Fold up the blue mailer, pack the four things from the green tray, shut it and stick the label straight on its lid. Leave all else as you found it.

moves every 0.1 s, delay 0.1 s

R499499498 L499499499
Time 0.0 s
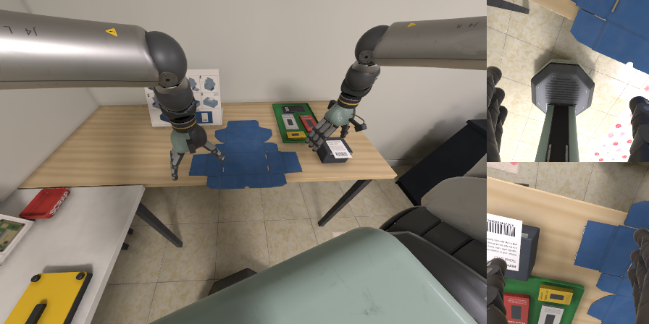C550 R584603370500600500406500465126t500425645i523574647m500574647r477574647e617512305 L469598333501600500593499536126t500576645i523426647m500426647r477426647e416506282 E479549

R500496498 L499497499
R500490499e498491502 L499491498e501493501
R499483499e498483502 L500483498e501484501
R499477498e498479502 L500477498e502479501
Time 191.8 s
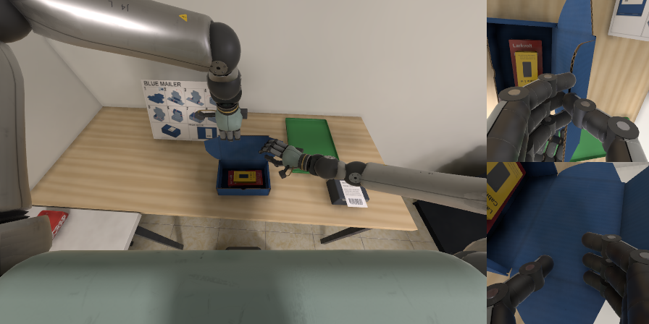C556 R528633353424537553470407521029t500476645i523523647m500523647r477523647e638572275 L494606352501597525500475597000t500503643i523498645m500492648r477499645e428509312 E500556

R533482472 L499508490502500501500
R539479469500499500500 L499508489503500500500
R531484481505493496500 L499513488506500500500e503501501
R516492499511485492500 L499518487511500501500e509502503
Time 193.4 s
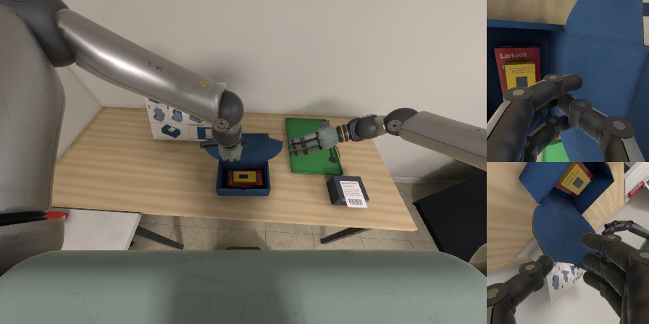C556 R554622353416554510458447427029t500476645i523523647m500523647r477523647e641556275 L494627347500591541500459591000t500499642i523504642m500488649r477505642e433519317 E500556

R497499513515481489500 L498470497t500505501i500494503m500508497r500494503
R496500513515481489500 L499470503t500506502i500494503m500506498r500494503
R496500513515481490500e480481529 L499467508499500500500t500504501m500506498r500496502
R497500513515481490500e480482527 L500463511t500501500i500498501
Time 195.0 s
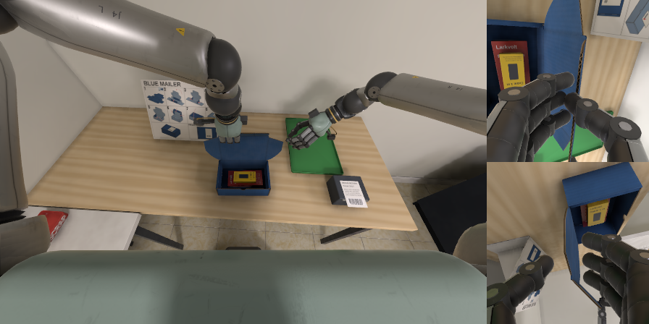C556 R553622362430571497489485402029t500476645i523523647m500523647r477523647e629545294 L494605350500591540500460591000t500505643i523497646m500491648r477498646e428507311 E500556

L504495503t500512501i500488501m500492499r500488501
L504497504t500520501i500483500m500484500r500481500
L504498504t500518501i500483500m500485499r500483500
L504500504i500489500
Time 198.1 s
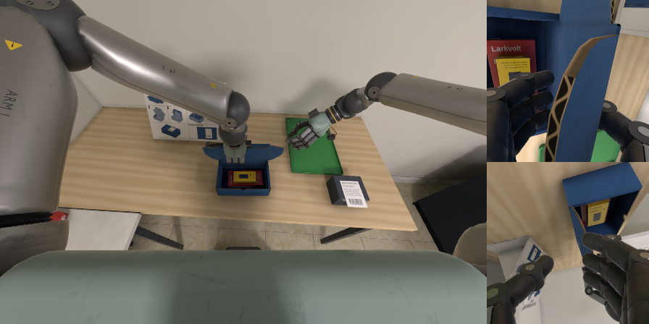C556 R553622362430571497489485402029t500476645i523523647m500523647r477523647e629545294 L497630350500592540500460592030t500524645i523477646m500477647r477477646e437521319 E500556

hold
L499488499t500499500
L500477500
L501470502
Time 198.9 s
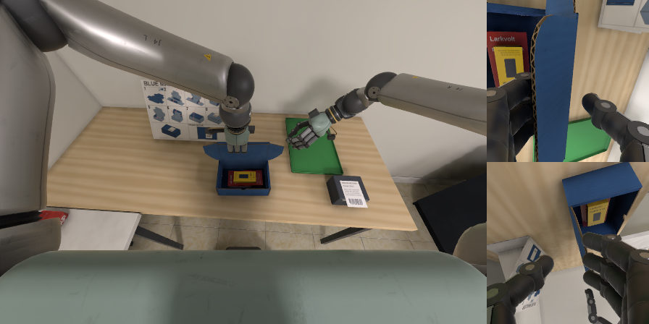C556 R553622362430571497489485402029t500476645i523523647m500523647r477523647e629545294 L499615352500591540500460591030t500524645i523477646m500477647r477477646e436513315 E500556

R477503495500503499500 L522491501e522496499
R475507496 L524495500
R479511498500501500500 L523497499
R482514499 L518499498
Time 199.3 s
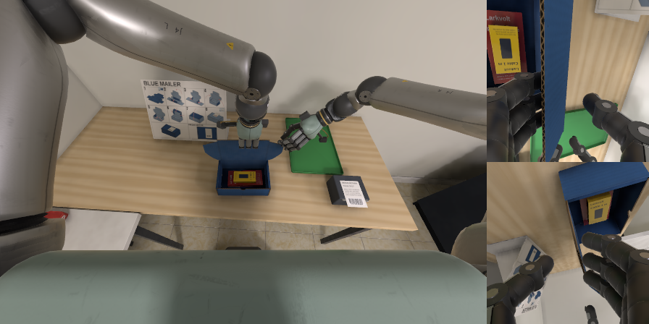C556 R545625361430572498486484402029t500476645i523523647m500523647r477523647e628547295 L510610353500592540500460592031t500525645i523477647m500477647r477477646e444510315 E500556

R484514500 L513500497
R488511503 L508499495
R492506505 L503498494
R496503503r500499500 L500498496
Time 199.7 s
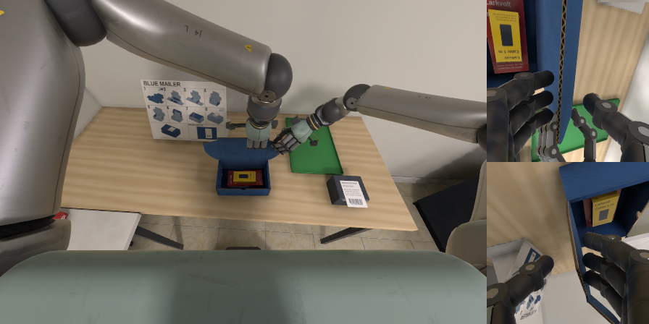C556 R539630362430571498486484402029t500476645i523523647m500523647r477524647e624550299 L515610352500592540500460592031t500525645i523477647m500477647r477477646e450511315 E500556

hold
hold
hold
Rr500498500
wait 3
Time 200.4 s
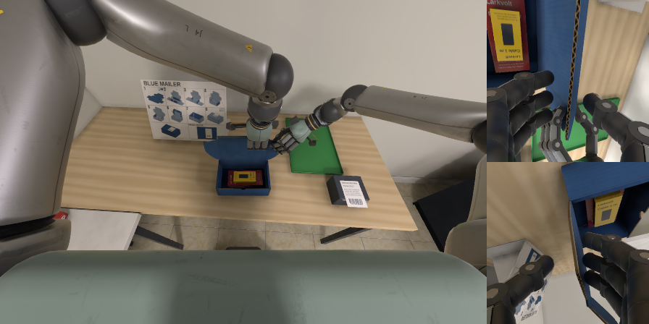C556 R539631363430571499486484402029t500476645i523523647m500523647r477523647e623551300 L516610351500592540500460592031t500525645i523477647m500477647r477477646e450511315 E500556

Rt500503500i500496500m500496500r500499500 L499502493
R500499498t500505500i500495500m500495500 L499505488
R500498497i500495500m500495500 L499506487
R499498497t500505500i500495500m500495500 L499508489t500499500
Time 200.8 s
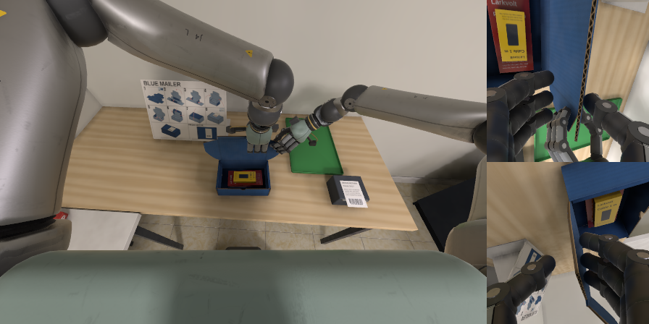C556 R539631363430571499486484402024t500479645i523520647m500520647r477523647e624551300 L516611348500591540500460591031t500525645i523477647m500477647r477477646e451511315 E500556

R498499497t500505500i500495500m500499500 L499511490
R499499497t500505500i500495500 L499513491
R499499496t500505500i500495500 L499514492
R499498496t500505500i500495500 L499515495
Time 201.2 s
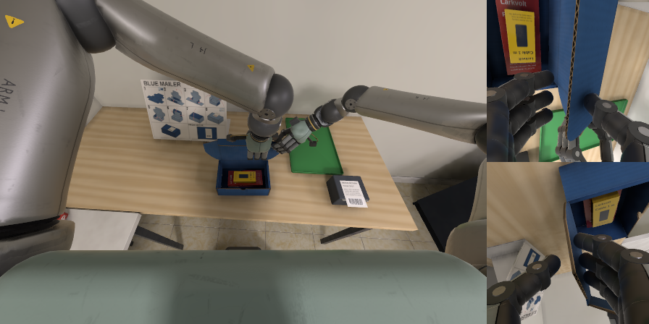C556 R539631362430571499486484402017t500484645i523514647m500519647r477523647e624551299 L516616344500591540500460591031t500525645i523477647m500477647r477477646e452513316 E500556

R499499497t500505500i500495500 L499516497
R499499497t500505500i500495500 L499517499500500500500e505508503
Rt500505500i500494500 L498517501e505509503
R499499498t500505500i500500499 L498516503
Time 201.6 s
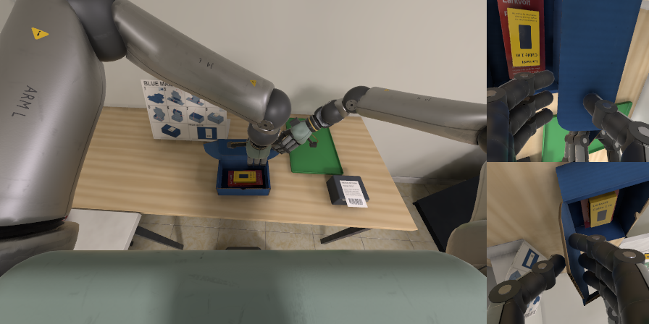C556 R539631361430571499486484402012t500488645i523510647m500519647r477523647e625551299 L516622344500591541500459591031t500525645i523477647m500477647r477477646e454516317 E500556

Rt500505500i500501499 L498515505t500498500
R499499499t500503499i500497499m500496499r500497499 L498514506
Rt500506496i500494498m500494498r500494498 L499511506
Rt500510494i500491498m500492498r500492498 L499508506
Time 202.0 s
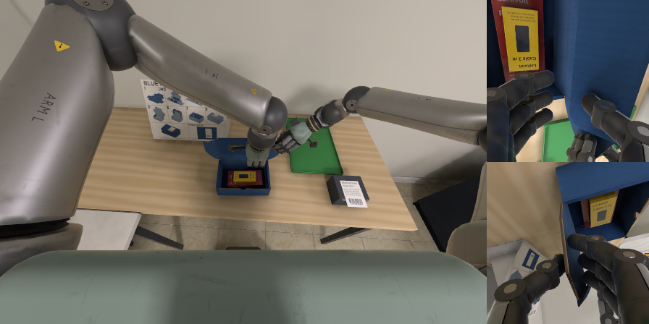C556 R539630361430571499486484402007t500493645i523508646m500517647r477521646e625551298 L516628346500591541500459591029t500523644i523477647m500477647r477477646e455520318 E500556

Rm500494498 L498504504t500501501
Rt500510495r500496499 L498501502t500502501
Ri500492497m500497499 Lt500503501
Rr500498500 Lt500504501
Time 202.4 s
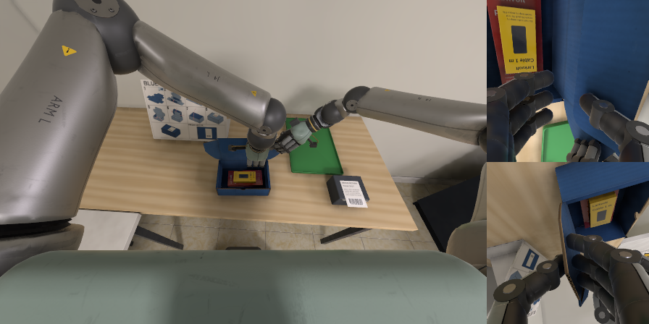C556 R539631361430572499486484402000t500494644i523507647m500511645r477515645e625551298 L516630347500591541500459591027t500522644i523477647m500477647r477477646e455522319 E500556

Rm500498500 L499499499t500505501
L499494491
Ri500492497 L499487484t500505502
Rm500498499 L499481486t500505502
L499478492
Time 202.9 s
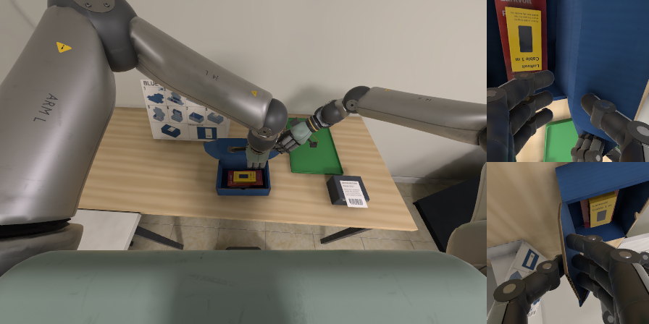C556 R539631360430572499486484402000t500494644i523506647m500511645r477515645e625551298 L516628343500591541500459591029t500523645i523477647m500477647r477477646e455520318 E500556

L499477499
L498477503
L495471509t500500499
L489464514499500499500t500498499e478480492
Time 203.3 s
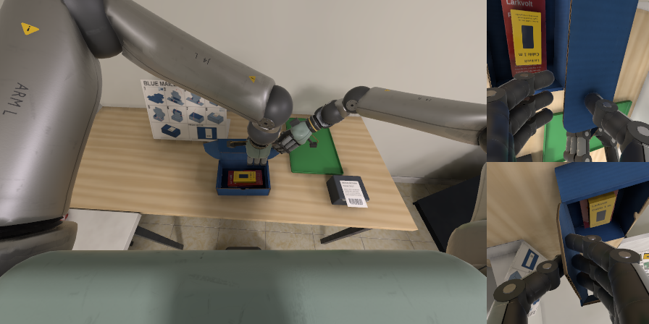C556 R539631360430571499486484402000t500494644i523506647m500511645r477515645e625551298 L516618342500591541500459591033t500527646i523477647m500477647r477477646e453514316 E500556

Rt500509496r500497499 L473462513496500493500e447483492
L456464509493500486500e414492489
L444476506491501482500e399507483
L438489504491501482500
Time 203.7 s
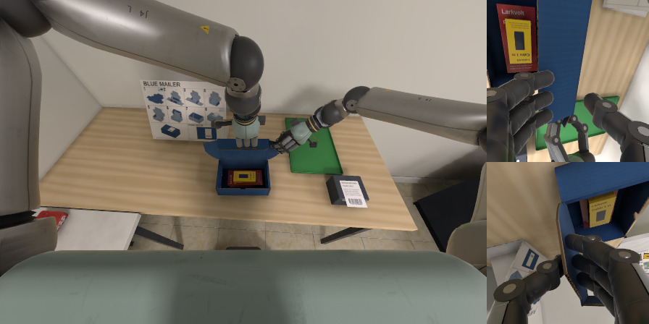C556 R538631360430571499486484402000t500494644i523506646m500511645r477515645e624551298 L505603348509593536496465593031t500526645i523477647m500477647r477477646e429508312 E500556

L438499502491500483500
L440503502491500483500
L441506503491501483500
L440510506490501482500e448535459
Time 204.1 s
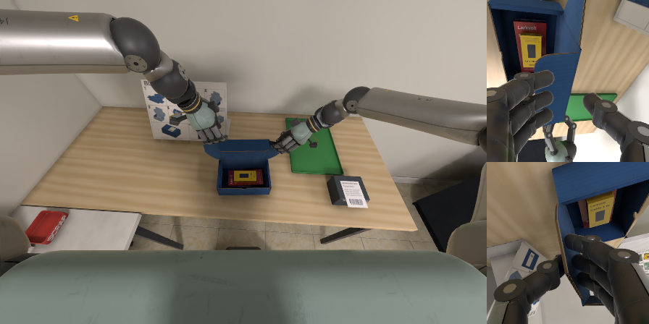C556 R539631360430572499486484402000t500494644i523505646m500511645r477515645e626551298 L480601350534591523489479597031t500525645i523477647m500477647r477477646e391520298 E500556

Rr500496498 L446521511490500482500e466532470
L456533517491500482500e482531486
L476543517491500482500
L493544514492500484500
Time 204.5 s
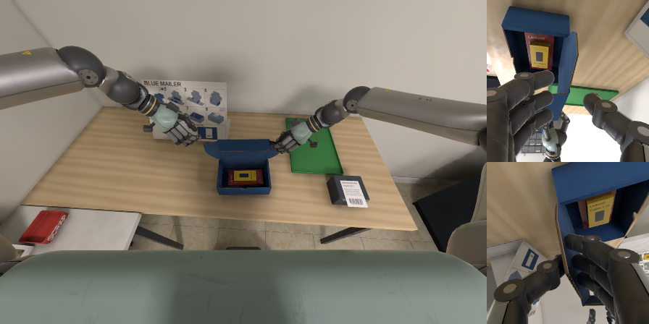C556 R539630361430572499486484402000t500494644i523505646m500511645r477515645e626551298 L457609355558581510487497599031t500525645i523477647m500477647r477477646e374534284 E500556

L501528507495500490500
L502509501
hold
hold
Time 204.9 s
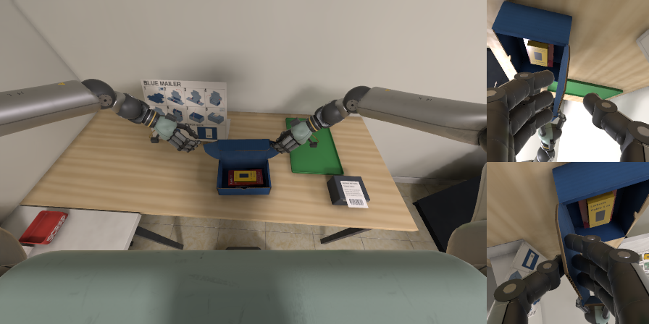C556 R539630360430572499486484402000t500494644i523505646m500511645r477515645e626551297 L455622358571571504488507599031t500525645i523477647m500477647r477477646e375543287 E500556

hold
hold
L501500500
L502499500
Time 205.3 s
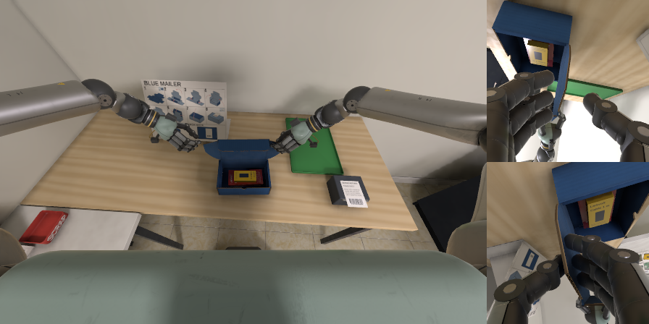C556 R539630360430572499486484402000t500494644i523505646m500511645r477515645e626551298 L455621359570571504487507599031t500525645i523477647m500477647r477477646e374543287 E500556

hold
hold
hold
Rt500504498i500496498r500498499 L507507497502498500500
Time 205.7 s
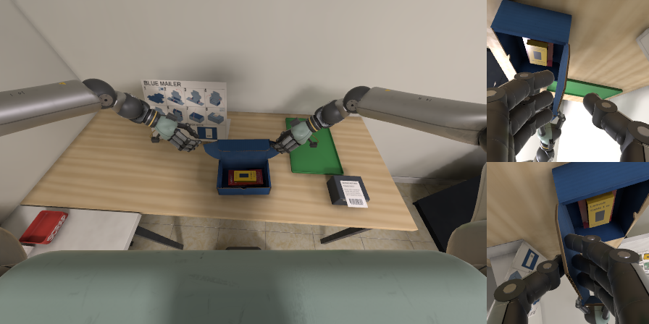C556 R539630360430572499486484402000t500494644i523505646m500511645r477515645e626551298 L456621359570571504487507599031t500525645i523477647m500477647r477477646e375543288 E500556

Rt500499500i500499500m500499500r500499500 L513513495504497500500
Ri500501500m500501500r500501500 L513513496
R501499499501500500500 L510509498
R505500498504499500500t500500499i500502500m500502500r500502500 L508508500
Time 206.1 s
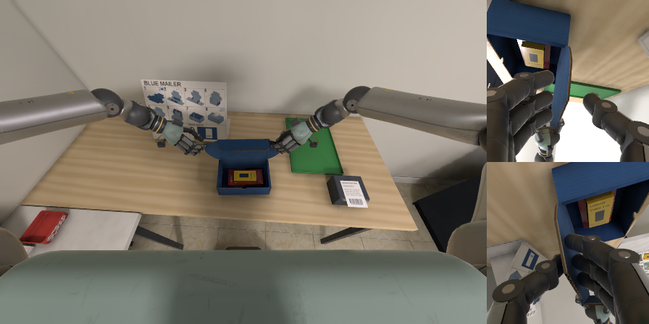C556 R539630361430572499486484402001t500492644i523506647m500511645r477516645e626551298 L460626358570571508485504599031t500525645i523477647m500477647r477477646e374545288 E500556

R510500497506499500500t500499500m500502500 L508507500
R512500497508499500500t500496500i500504500m500504500r500504500 L508507500
R512500497508499500500t500495500m500503500r500502500 L508506499
R507499497t500497500m500501500 L505504499
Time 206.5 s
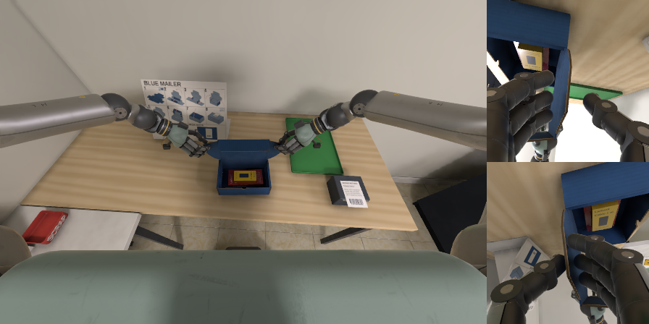C556 R543631360430572505487494401006t500490644i523509647m500514645r477519645e629551294 L464630359570571508485504599031t500525645i523477647m500477647r477477646e376547290 E500556

R502499498t500495501i500504500 L502501499
Rt500496501i500505500m500500501r500500501
Rt500496501
Rt500497500r500499501
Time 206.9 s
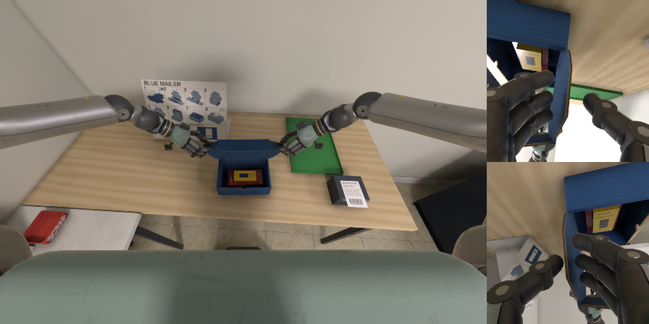C556 R544631360430571506488496401011t500486645i523513647m500515645r477519645e631551292 L465631359570571508485504599031t500525645i523477647m500477647r477477646e377548291 E500556

hold
R501499499r500498501 L500499498
R501499499501500501500r500497500
Rr500497500 L499499498
R500500499500500500500
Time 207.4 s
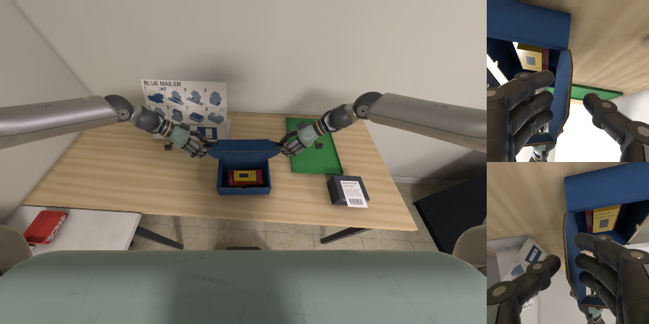C556 R544631360430571506488497401014t500483645i523515647m500515646r477518647e631551292 L465631358570571508485504599031t500525645i523477647m500477647r477477646e377548291 E500556

hold
hold
Rt500503500i500496500m500498500r500497500 Lt500495500i500503500m500504500r500503500
Rt500504500i500494499m500496500r500495500 Lt500494500i500505500m500505500r500505500
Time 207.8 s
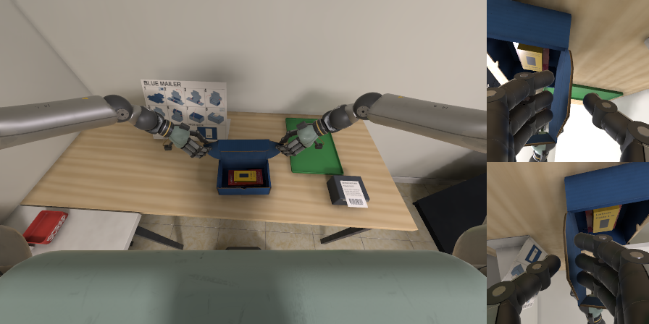C556 R544631360430571506488496401014t500483645i523515647m500515646r477516646e631551292 L464630358570571508485504599031t500525645i523477647m500477647r477477646e376548290 E500556

Rt500504500i500494500 Lt500494500m500506500
Rt500504500i500495500m500496500r500495500 Lt500494500i500505500m500506500r500505500
Rt500504500i500495500m500496500r500495500 Lt500494500i500505500m500506500r500505500
Rt500504500i500495500m500496500r500495500 Lt500494500i500505500m500506500r500505500
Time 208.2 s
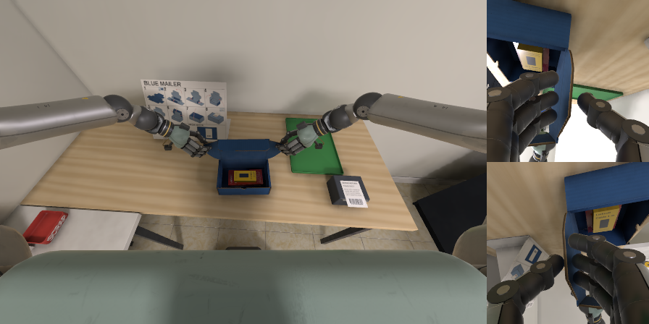C556 R544631360430571506488496401006t500487645i523509647m500511646r477511647e631551292 L464630358570571508485504599017t500519645i523482647m500484647r477483646e376548290 E500556

Rt500504500i500496500m500496500r500499500 Lt500494500i500505500m500506500r500505500
Rt500499500m500496500 Lt500494500i500505500m500506500r500505500
Rt500499500m500496500 Lt500494500i500505500m500506500r500505500
Rt500504498i500498499m500499499r500495498 Lt500494500i500505500m500506500r500505500
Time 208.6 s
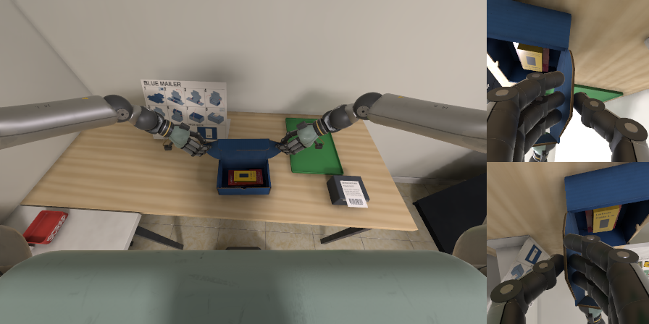C556 R544631360430571506488496401001t500489645i523505647m500508647r477510647e631551292 L464630358570571508485504599004t500512645i523488647m500490647r477488647e376548291 E500556

Rt500510496i500496498m500498499r500494498 Lt500496500i500505500r500505500
Rt500513495i500495498m500497498r500493498 Lt500499499i500505500m500501499r500500499
Rt500511495i500496498 Lt500496498i500501499m500503498r500502499
Ri500496498m500495498 Lt500491496i500501498m500505497r500503498
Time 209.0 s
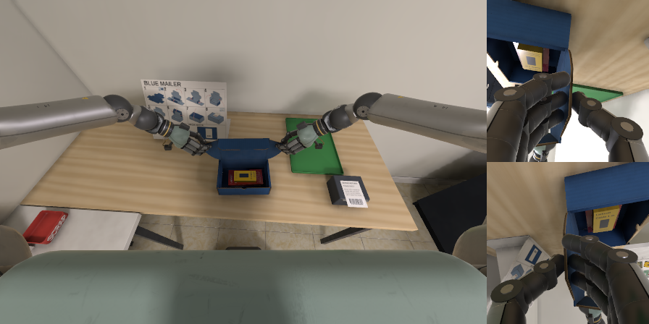C556 R545631360430571506488496401000t500491645i523503646m500507646r477508647e631551292 L464630358570571508485504599001t500511646i523494647m500492647r477490647e376548290 E500556

Rr500493497 Lt500488494i500502498m500507497r500506498
Lt500488494i500503498m500508497
Lt500489495i500503499r500506498
hold
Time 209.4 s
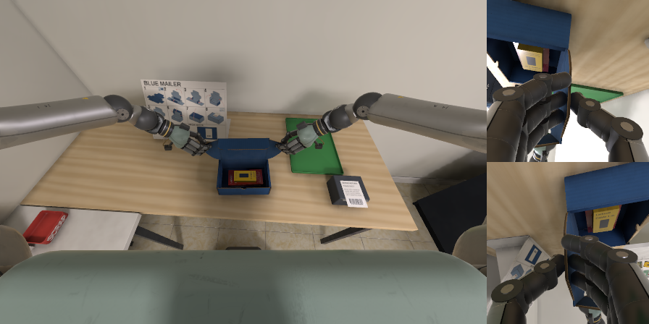C556 R544631360430571506488496401000t500491644i523503646m500507646r477508647e631551292 L465631358570571508485504599000t500509645i523495645m500492647r477491646e376548291 E500556

Lm500509497
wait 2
R500499491501507500500 L501499492501493501500
R498499484502514500500 L503499485502486501500
R497498480502517500500 L504499480502483500500
R495498482501517500500 L506499482501483500500
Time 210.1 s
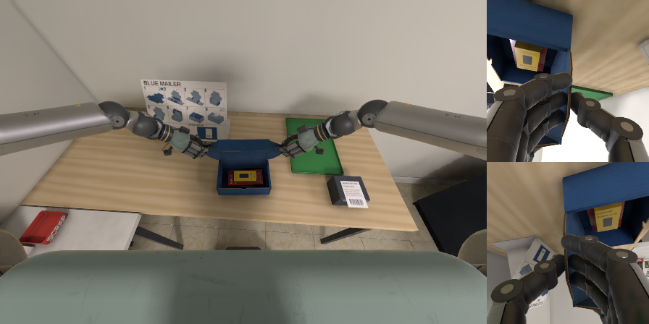C556 R544631356432571517475498403000t500491644i523503645m500507646r477508647e635552287 L465630354568571519472502596000t500509645i523495645m500493647r477491646e373549286 E500556

R492498486500517500500e508501486 L508499486500483500500
R490499488500517500500e504500493 L510500488500483500500
R488498488500517501500 L512499488500483500500
R486498488501516501500t500510496i500497499r500497499 L514499488500484500500e501501504
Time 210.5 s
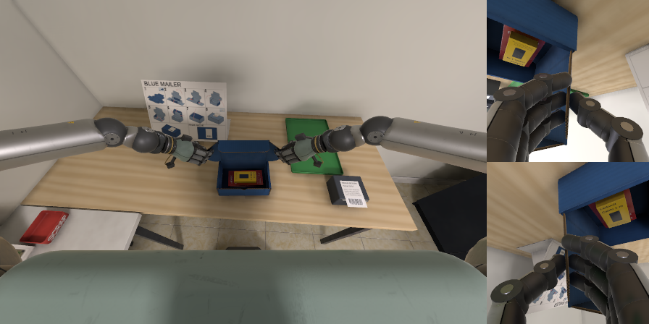C556 R542631351439572534450499413000t500491644i523503646m500507646r477506646e639553280 L468631349560571536447502585000t500509645i523494645m500493647r477493646e369551279 E500556

R485498489501516500500 L515499489501483500500r500501499
R485498491501516500500i500494498m500495497r500500501 L515499491501483500500
R484498493501517500500t500509496r500498499 L516499493500484500500i500504498r500502499
R484498494500517500500 L516499495500484501500
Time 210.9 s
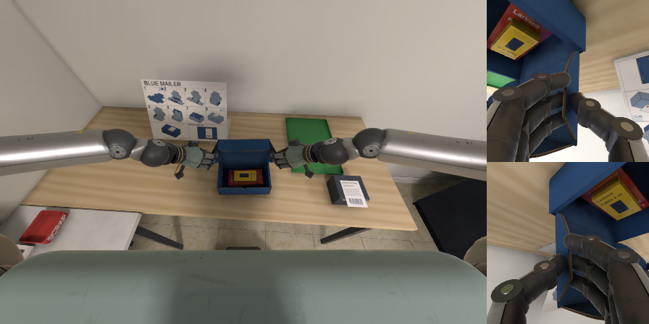C556 R537631347450572548430499429000t500491645i523506647m500507646r477504646e639555281 L473630346549572550427502569000t500509645i523493646m500493648r477495645e370552282 E500556

R483498495500516500500 L516499496501483501500
R483499497501516500500 L517499497501484501500
R483499498501516500500 L517499499500484501500t500490496i500507497
R484498500501515499500e466496540 L516499501500484500500e542492542
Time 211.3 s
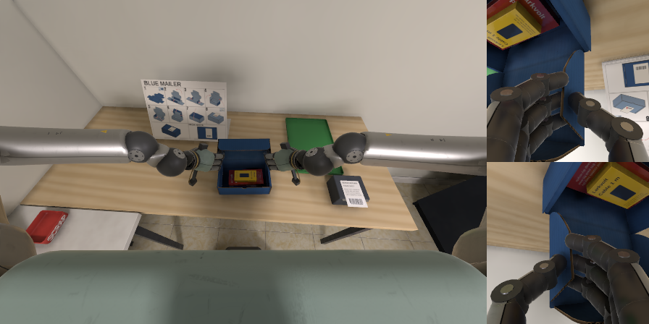C556 R531631346464572559414499449000t500490645i523507648m500508646r477502644e632557290 L479630345534572560412501548000t500509645i523491646m500492648r477497644e378552293 E500556

R489497501501509499500i500490496m500495498 L511499501501490500500
L505499500
Li500510496
hold
